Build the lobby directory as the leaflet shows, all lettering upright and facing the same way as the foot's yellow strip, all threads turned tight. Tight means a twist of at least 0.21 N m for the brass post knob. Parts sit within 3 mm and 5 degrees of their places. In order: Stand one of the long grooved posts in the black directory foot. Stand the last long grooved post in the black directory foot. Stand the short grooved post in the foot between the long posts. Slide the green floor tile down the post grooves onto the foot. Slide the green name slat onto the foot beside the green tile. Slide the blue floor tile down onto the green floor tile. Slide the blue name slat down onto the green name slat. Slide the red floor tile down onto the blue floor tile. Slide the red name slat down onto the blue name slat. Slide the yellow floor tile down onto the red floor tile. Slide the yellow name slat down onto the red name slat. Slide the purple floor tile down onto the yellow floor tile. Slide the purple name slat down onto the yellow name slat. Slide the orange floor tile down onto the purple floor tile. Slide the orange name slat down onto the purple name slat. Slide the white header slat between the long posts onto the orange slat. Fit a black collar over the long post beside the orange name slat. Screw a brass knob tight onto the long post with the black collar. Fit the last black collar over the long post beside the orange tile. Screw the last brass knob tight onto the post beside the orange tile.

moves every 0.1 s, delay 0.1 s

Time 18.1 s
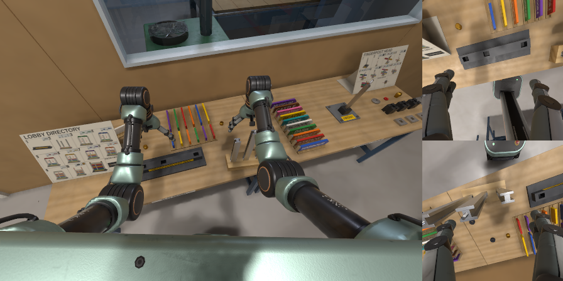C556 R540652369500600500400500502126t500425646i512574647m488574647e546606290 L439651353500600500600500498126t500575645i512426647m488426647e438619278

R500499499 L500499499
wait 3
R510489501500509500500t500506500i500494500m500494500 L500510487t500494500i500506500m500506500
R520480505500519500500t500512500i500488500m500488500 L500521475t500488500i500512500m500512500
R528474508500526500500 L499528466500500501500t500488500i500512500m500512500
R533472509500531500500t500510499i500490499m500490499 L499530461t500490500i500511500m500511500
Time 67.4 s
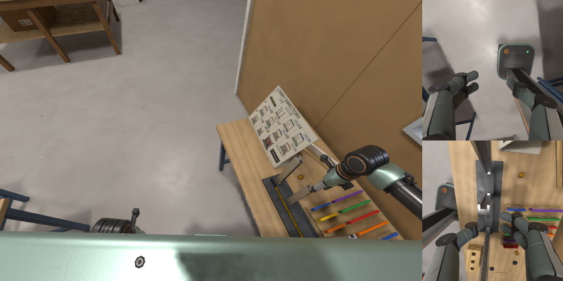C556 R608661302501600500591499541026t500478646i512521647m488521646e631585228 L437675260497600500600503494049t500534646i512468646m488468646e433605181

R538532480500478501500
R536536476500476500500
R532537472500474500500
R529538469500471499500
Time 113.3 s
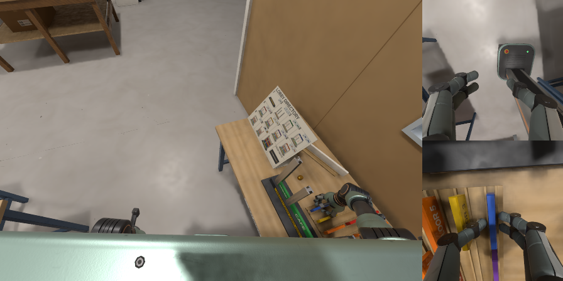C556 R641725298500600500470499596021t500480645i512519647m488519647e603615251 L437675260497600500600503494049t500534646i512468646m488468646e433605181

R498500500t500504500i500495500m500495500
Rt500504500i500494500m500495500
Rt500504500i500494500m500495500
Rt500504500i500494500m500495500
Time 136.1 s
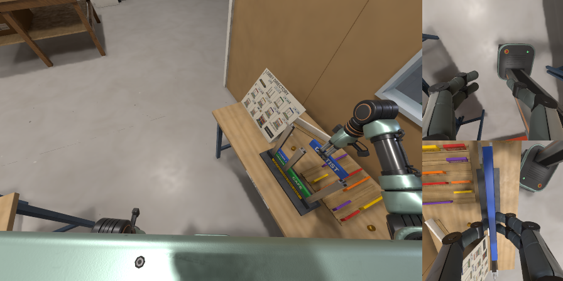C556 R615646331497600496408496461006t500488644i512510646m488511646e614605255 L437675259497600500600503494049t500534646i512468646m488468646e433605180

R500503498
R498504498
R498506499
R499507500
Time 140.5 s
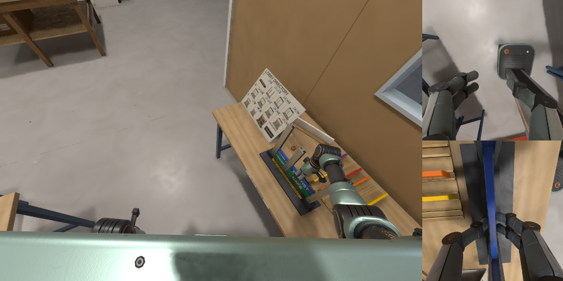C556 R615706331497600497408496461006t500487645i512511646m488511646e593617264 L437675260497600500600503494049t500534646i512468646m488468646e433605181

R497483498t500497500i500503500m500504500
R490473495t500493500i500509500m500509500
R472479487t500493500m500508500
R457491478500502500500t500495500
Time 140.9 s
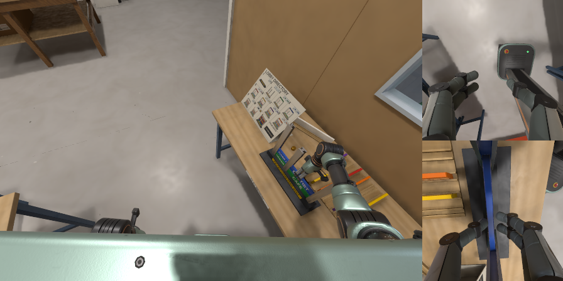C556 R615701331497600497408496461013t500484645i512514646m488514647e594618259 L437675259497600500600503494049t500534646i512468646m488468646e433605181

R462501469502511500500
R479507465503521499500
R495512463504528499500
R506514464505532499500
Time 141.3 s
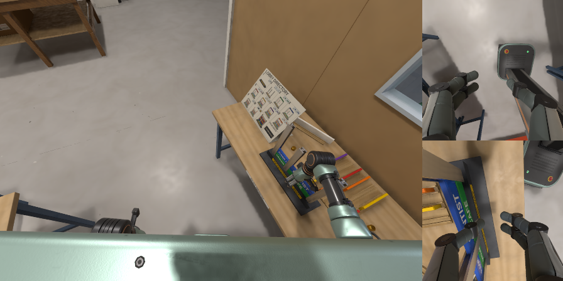C556 R600699319498600500403498476026t500478645i512521647m488521647e592623242 L437675260497600500600503494049t500534646i512468646m488468646e433605181

R510514465506533498500
R510514465506533498500
R509513466505532498500
R509513466505532498500
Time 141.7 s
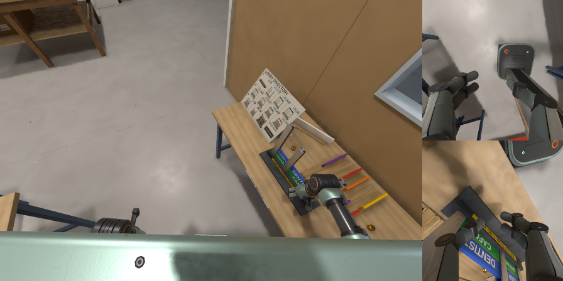C556 R603705306502600507402501519026t500478645i512522647m488522647e596620225 L437675260497600500600503494049t500534646i512468646m488468646e433605181

R508513466506533498500
R509514466505532498500
R508512471504528499500
R506509477504523499500
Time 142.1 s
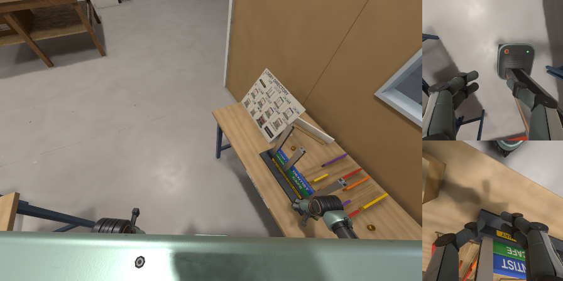C556 R608711289511599512426500567027t500478645i512522647m488522647e597616212 L437675260497600500600503494049t500534646i512468646m488468646e433605181

R503505487502513499500
hold
hold
hold
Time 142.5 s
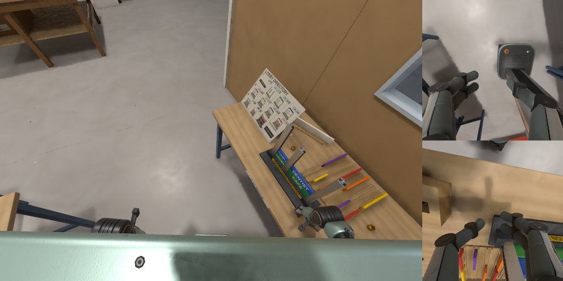C556 R609714283515598513442498582027t500478645i512522647m488522647e597614209 L437675260497600500600503494049t500534646i512468646m488468646e433605182

hold
hold
R499500500
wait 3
B503497496
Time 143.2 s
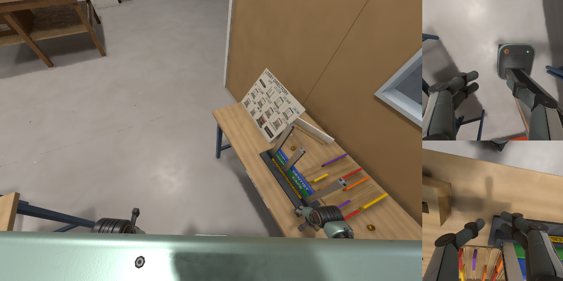C556 R609714283515598513442498581027t500478645i512522647m488522647e596615208 L437675260497600500600503494049t500534646i512468646m488468646e433605181

B510488484
B520476469
B528466457
B532461451
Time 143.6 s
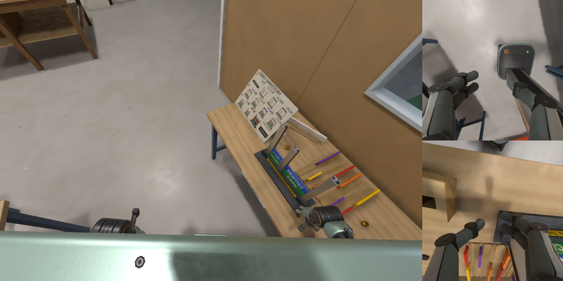C556 R611713284516598513442498581027t500478645i512522647m488522647e600615210 L438675260498600501600502494049t500534646i512468646m488468646e436605186

B532461451
B526469460
B517479473
R494495495501500499500 B507492488
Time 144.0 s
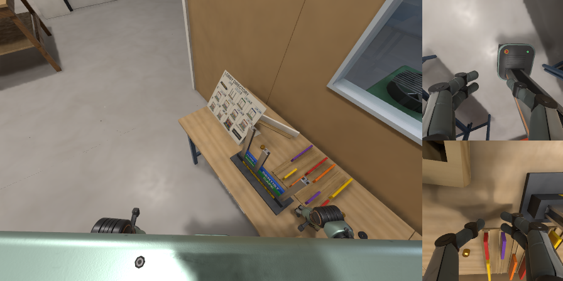C557 R608715282514598512442499581027t500478645i512522647m488522647e596614206 L436674259496600499600504494049t500534646i512468646m488468646e432605181

hold
hold
hold
hold
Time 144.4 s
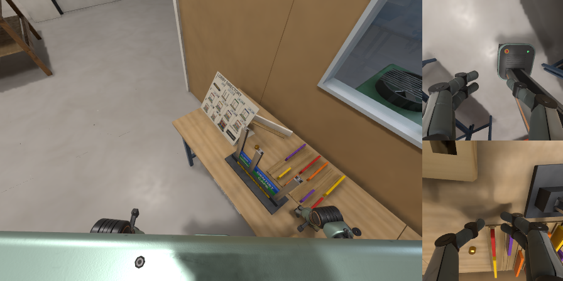C556 R609714283515598513442498581027t500478645i512522647m488522647e597615209 L437675260497600500600503494049t500534646i512468646m488468646e432605182

hold
hold
hold
hold
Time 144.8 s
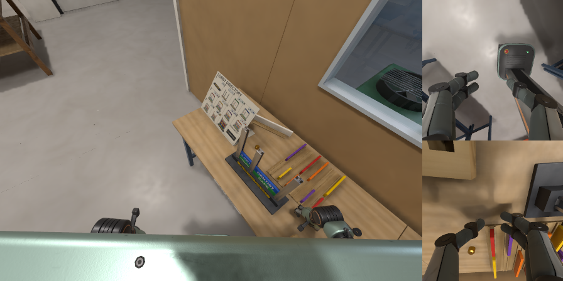C556 R609715283515598513442498581027t500478645i512522647m488522647e595615208 L437674259497600500600503494049t500534646i512468646m488468646e432605181

hold
R510499508499500502500
R523500517497500504500
R533500524495500505500
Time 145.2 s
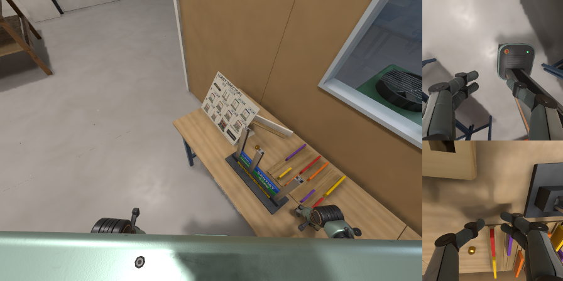C556 R610714283515598512442498581027t500478645i512522647m488522647e598615211 L437675260497600500600503494049t500534646i512468646m488468646e433605182

R539500528494500506500
R539499528495500506500
R535498525495500506500
R527498519496500504500
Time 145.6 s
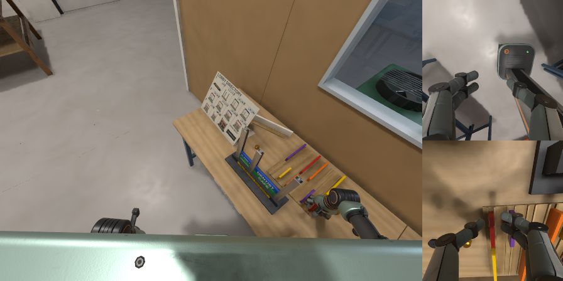C556 R626715295505600505442499581027t500478645i512522647m488522647e604615227 L437675260497600500600503494049t500534646i512468646m488468646e432605181

R519499514497500503500
R510499507
hold
hold
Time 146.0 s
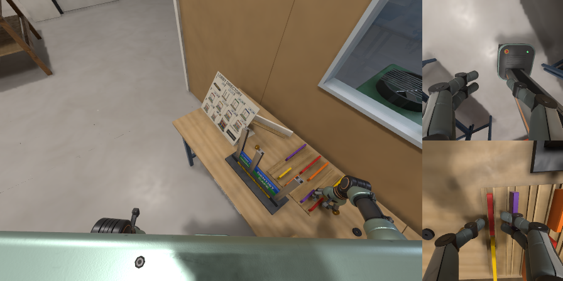C556 R636714302499600500442500582027t500478645i512522647m488522647e606614241 L437675259497600500600503494049t500534646i512468646m488468646e433605181

hold
hold
hold
R501512500t500503501i500497500m500497500
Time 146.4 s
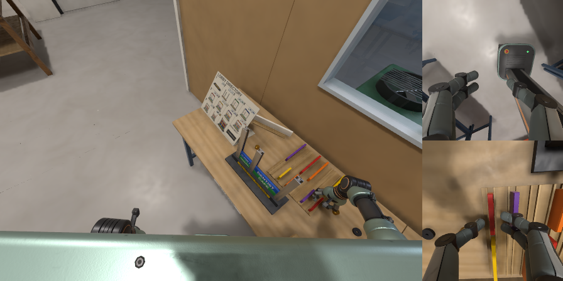C556 R636714302500600500442500582027t500478645i512522647m488522647e606614241 L437675260497600500600503494049t500534646i512468646m488468646e433605181

R502525499t500505499i500495499m500495499
R501525499t500502500i500497500m500497500
R500519500t500506498i500494499m500494499
R499509500t500499500i500500501m500500501
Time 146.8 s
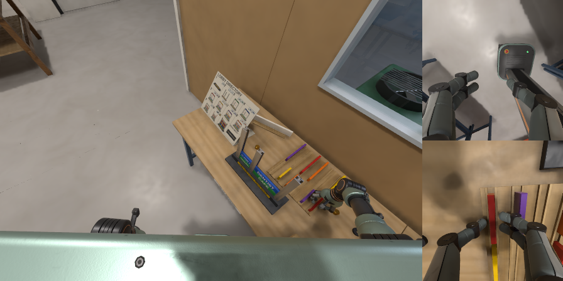C556 R636723301499600500442500582020t500481645i512518646m488518646e602616248 L437675260497600500600503494049t500534646i512468646m488468646e433605181

Rt500499501i500501500m500501500
R500499499
hold
hold
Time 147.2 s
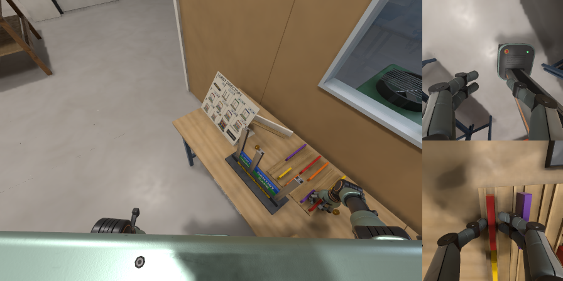C556 R636725301500600500442500581020t500481645i512518646m488518647e601616252 L437675260497600500600503494049t500534646i512468646m488468646e433605181

hold
R499500499t500505500i500496500m500496500
R499500499500499500500
Rt500505500i500496500m500496500
Rt500505500i500496500m500495500
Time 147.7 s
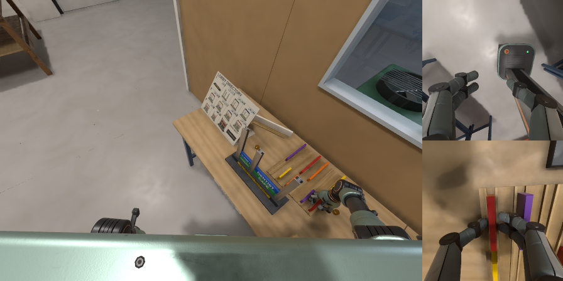C556 R636726301500600500442500581015t500483646i512516646m488516646e601616252 L437675260497600500600503494049t500534646i512468646m488468646e433605181

Rt500505500i500496500m500495500
Rt500505500i500496500
Rt500502499i500499500m500499500
R500497500t500511495i500493497m500493497
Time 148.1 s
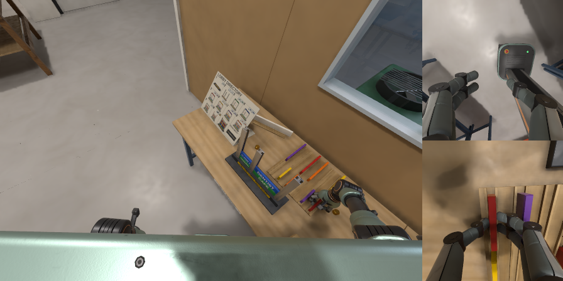C556 R636726301500600500441500581009t500487646i512513647m488513647e601616252 L437675260497600500600503494049t500534646i512468646m488468646e433605181

R500489500t500520489i500486493m500486493
R500478500t500525486i500481491m500480491
R498467500500498500500m500481491
R495459501500495500500m500481491
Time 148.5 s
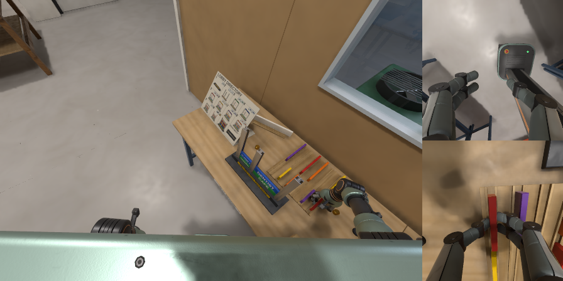C556 R636721301500600500441500581006t500489645i512512646m488512646e603616246 L437675259497600500600503494049t500534646i512468646m488468646e433605181

R490453504500487500500
R484450508500480500500
R481449510500477501500
R481448511500476501500
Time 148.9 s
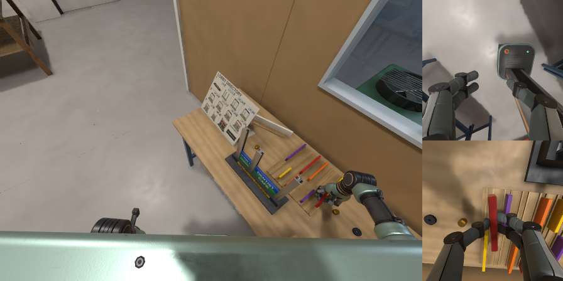C556 R633702303501600500428501569006t500489645i512512646m488512646e611610234 L437675260497600500600503494049t500534646i512468646m488468646e433605182

R482448511500476500500
R482449510500476500500
R482448510500476501500
R482449510499476501500
